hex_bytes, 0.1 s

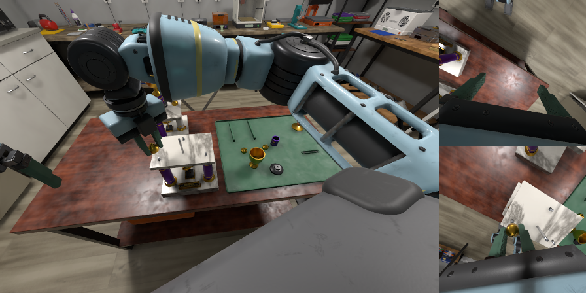R -175 291 250, 0 100 1, 66 0 75, 25. L -386 267 113, 0 100 0, -90 0 -44, 110. Base. Head -26 49. Camera 513, 0 76 65, 100 0 0

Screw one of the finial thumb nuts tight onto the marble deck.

7FF8018687FD82B7FDD32800800800800800800000800800800800800
